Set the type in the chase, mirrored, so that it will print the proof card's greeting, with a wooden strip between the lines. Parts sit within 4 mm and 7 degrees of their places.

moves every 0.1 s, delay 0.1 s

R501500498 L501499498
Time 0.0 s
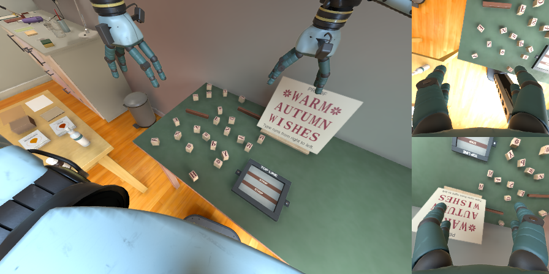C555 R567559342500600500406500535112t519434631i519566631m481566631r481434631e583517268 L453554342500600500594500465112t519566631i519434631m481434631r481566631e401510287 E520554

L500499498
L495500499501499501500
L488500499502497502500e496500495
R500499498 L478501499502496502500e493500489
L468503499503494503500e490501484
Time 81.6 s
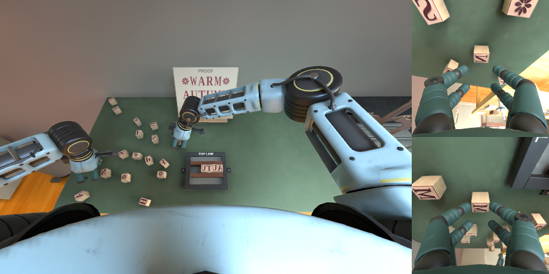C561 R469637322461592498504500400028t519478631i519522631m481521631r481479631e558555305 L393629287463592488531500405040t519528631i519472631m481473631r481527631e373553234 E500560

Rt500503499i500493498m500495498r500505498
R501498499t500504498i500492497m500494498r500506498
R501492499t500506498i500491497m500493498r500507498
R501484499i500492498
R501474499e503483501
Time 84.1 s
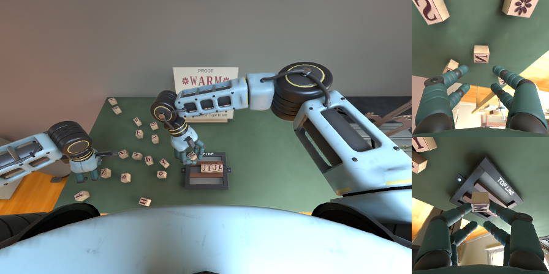C561 R491620296529592474567500574026t519479630i519521631m481513629r481487629e549551305 L393629287463592488531500405040t519528631i519472631m481473631r481527631e373553234 E500560

R514505487500453499500
R511510489500461499500
R508513492500469500500
R505511495499481500500
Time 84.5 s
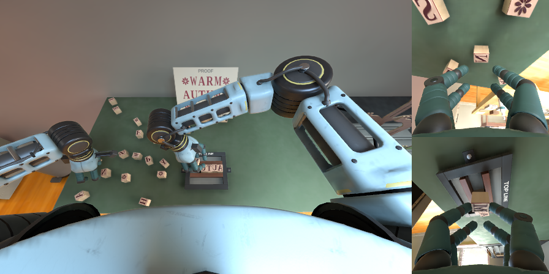C561 R495622293539592494517499599026t519479630i519521631m481513629r481487629e547549304 L393629287463592488531500405040t519528631i519472631m481473631r481527631e373553234 E500560

R503506497
hold
hold
hold
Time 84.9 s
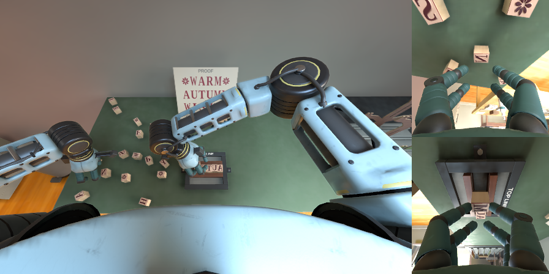C561 R496625291539592500500500600026t519479630i519521631m481513629r481487629e546549304 L393629287463592488531500405040t519528631i519472631m481473631r481527631e373553234 E500560

R500507499501500501500
R500513499501499501500
R500517499
R501516499
R502514499
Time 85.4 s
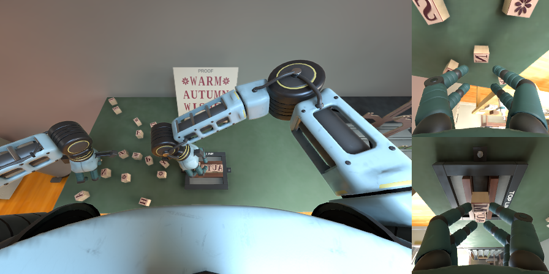C561 R496629292539592500500500600026t519479630i519521631m481513629r481487629e545551304 L393629287463592488531500405040t519528631i519472631m481473631r481527631e373553234 E500560

R503512499
R503510499
R503509500
R502506500
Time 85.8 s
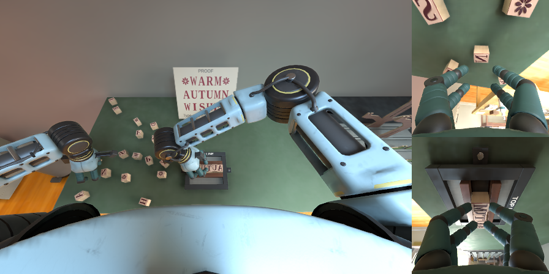C561 R497633291539592500499500600026t519479630i519521631m481513629r481487629e545553304 L393629287463592488531500405040t519528631i519472631m481473631r481527631e373553234 E500560

hold
R501502499
hold
hold
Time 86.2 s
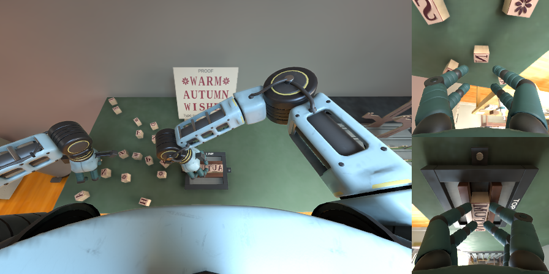C561 R497635292539592501499500600026t519479630i519521631m481513629r481487629e545554304 L393629287463592488531500405040t519528631i519472631m481473631r481527631e373553234 E500560

L503508498
L504515498500501500500
R501500499 L503519498
L502516498
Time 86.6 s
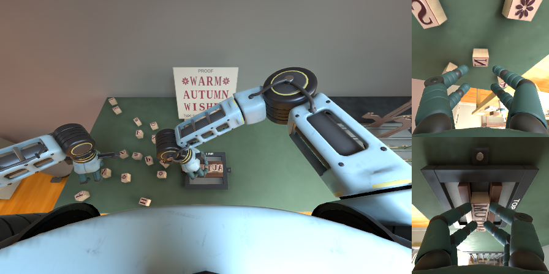C561 R497635292539592501499500600026t519479630i519521631m481513629r481487629e545554304 L394632287463592488530500405040t519528631i519472631m481473631r481527631e373553235 E500560

L501511499
Rt500504499i500494498 L501506499t500496500i500506500m500505500r500496500
Rt500501500i500498500
Rt500499500i500501500m500501500r500499500 Lt500496500m500505500r500496500
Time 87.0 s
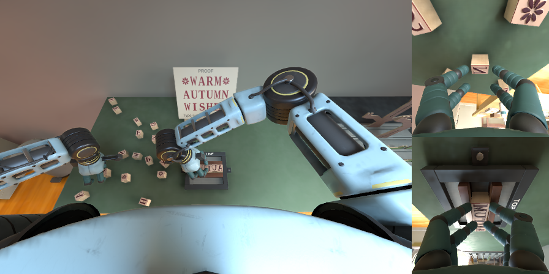C561 R497635292539592501499500600026t519479630i519521631m481513629r481487629e545554304 L394636287463592488530500405036t519526631i519474631m481474631r481526631e373553238 E500560

Rt500497500i500503500m500503500r500497500 Lt500496500i500506500m500505500r500496500
Ri500502500 Lt500496500m500505500r500496500
Lt500496501r500496501
Lt500499500i500503499r500499500
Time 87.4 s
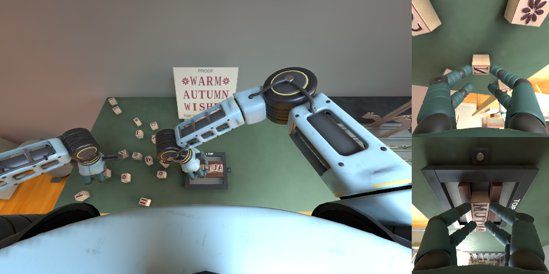C561 R497635292539592501499500600030t519477630i519523631m481515629r481485629e545554304 L394636287463592488530500405027t519522631i519479632m481480631r481521631e373553238 E500560

Lt500496498i500508497m500506498r500495498
R501499499i500502500 L501499499t500495498i500510497m500507498r500494498
R501495499 L501493499t500493498i500511497m500508497r500493498
R501490499 L501484499
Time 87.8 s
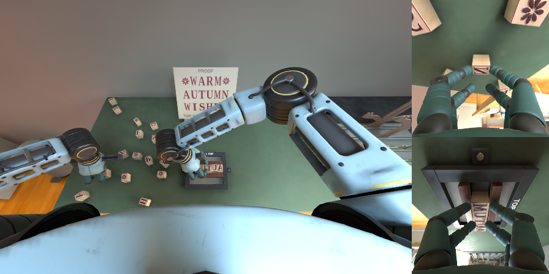C561 R497635292539592501499500600031t519477630i519524631m481516629r481484629e545554304 L394636287463592488530500405025t519522631i519480631m481486630r481517629e373553238 E500560

R501482499i500499500m500505501r500495501 L501474499m500503499
R503477499500501500500t500496500i500503500m500510502r500490502 L504467500m500501500
R510477499500510500500m500510502r500490502 L514467504500501500500
R518482500500520500500 L529472508500503500500
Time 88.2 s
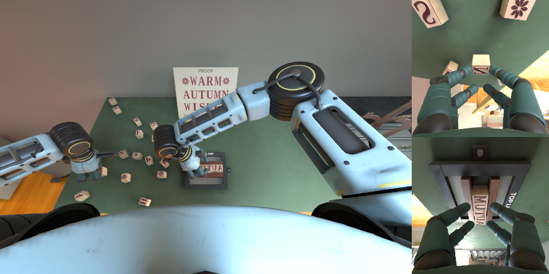C561 R497629291539592500500500600034t519475630i519525631m481521630r481479630e546552304 L395628287463592489530500405025t519522631i519480631m481490628r481513629e373553234 E500560

R528487502500532500500t500499501m500504501r500496501 L547479512500505501500
R536492503500541500500 L560486515500506501500
R540495503500548500500m500502500r500498500 L570492515499506500500e514490581
R543498503499552499500 L575496513499507500500e525490588
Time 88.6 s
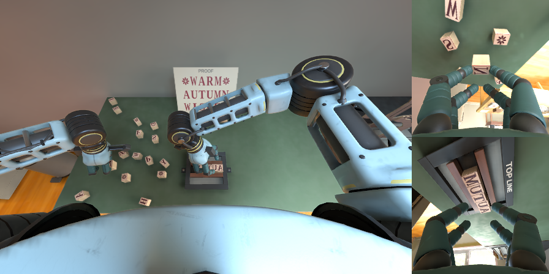C561 R507625292535592486537500593039t519473631i519527631m481527631r481473631e557549306 L410621291462592491524501403025t519522631i519480631m481489629r481513629e374552246 E500560

R543499503499553499500m500501500r500499500 L578498510500507500500e538490588
R542500504499553499500 L579500507500508499500e547494583
R542499504500553500500 L580500504500508499500e555499576
R541499505500553500500 L580500501500508499500e564503569
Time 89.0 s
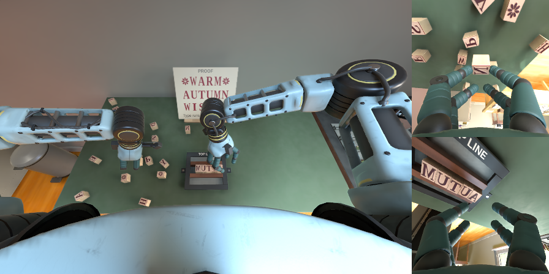C561 R520625293521592467585500553039t519473631i519527631m481528631r481472631e578550303 L436620295461592494516500401025t519522631i519480631m481489629r481513629e384549276 E500560

R541500506500553500500 L580500497500507499500e569505559
R541500507500553499500 L580500494500507499500
R541500508499554499500 L576503491500507498500
R541499508500554500500 L571506489500507498500
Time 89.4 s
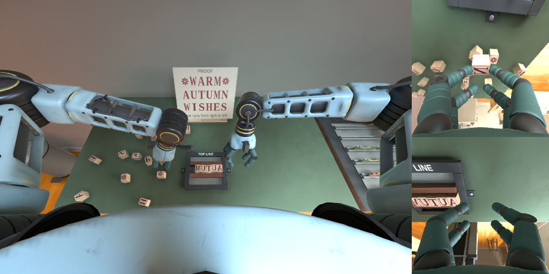C561 R533625295497592462600500493039t519473631i519527631m481528631r481472631e600549292 L462621295460591497507500400025t519522631i519480631m481489629r481513629e407550297 E500560

R541499509500553500500 L558511489500506498500
R541499510500553500500e542500444 L545514490500504499500
R541499511499553500500e535500442 L527512493
R540499511500552500500 L513507496500501499500
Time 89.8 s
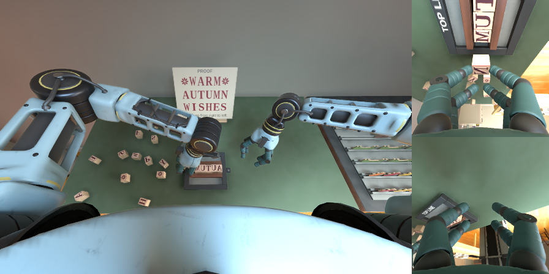C561 R546625299474592471576501435039t519473631i519527631m481528631r481472631e617550274 L480624292460592500501500400025t519522631i519480631m481489629r481513629e428555305 E500560

R539499511500550499500
R536498510500547499500
R531498509500539500500
R525499507500530500500
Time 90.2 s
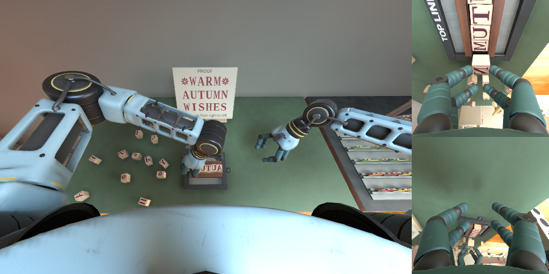C561 R559624303462592489527500404039t519473631i519527631m481528631r481472631e625551254 L483625291461592500500500400025t519522631i519480631m481489629r481513629e431556305 E500560

R515499504500518500500
R507499502500509499500
R501499500
hold
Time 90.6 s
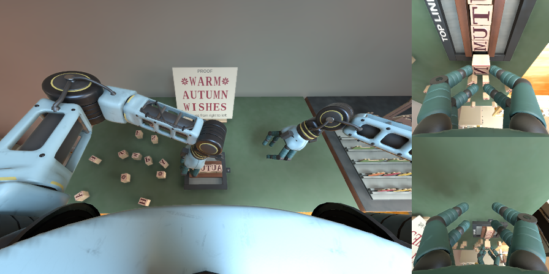C561 R565624305461592498506500400039t519473631i519527631m481528631r481472631e627552245 L483625291461592500500500400025t519522631i519480631m481489629r481513629e431556305 E500560

hold
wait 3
R497499499 L497500499
hold
hold
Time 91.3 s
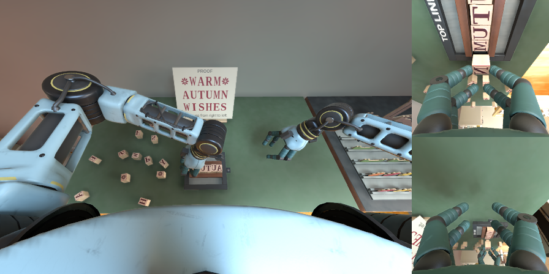C561 R565624305461592498506500400039t519473631i519527631m481528631r481472631e627552245 L482625291461592500500500400025t519522631i519480631m481489629r481513629e431556305 E500560

hold
R499500499
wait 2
L499506500
L499511501501501500500
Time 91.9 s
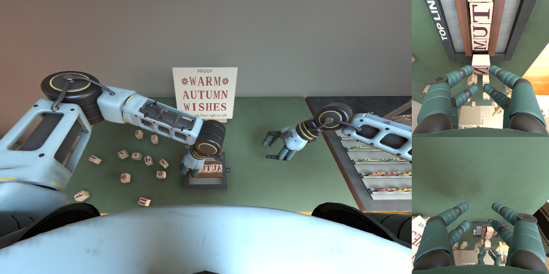C561 R564624305461592498506500400039t519473631i519527631m481528631r481472631e627552246 L482625291461592500500500400025t519522631i519480631m481489629r481513629e431556305 E500560

L500514500
L501512500
L501509499
L501508499
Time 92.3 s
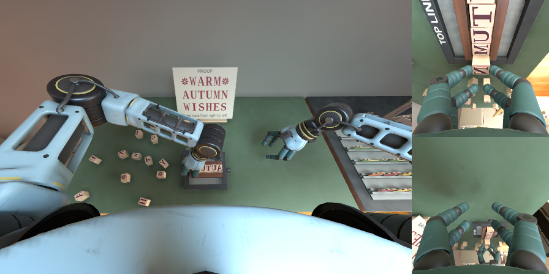C561 R564624305461592498506500400039t519473631i519527631m481528631r481472631e627552246 L482629292461592501499501400025t519522631i519480631m481489629r481513629e432558305 E500560

L500508499
L500510499
L500509499
L499508499
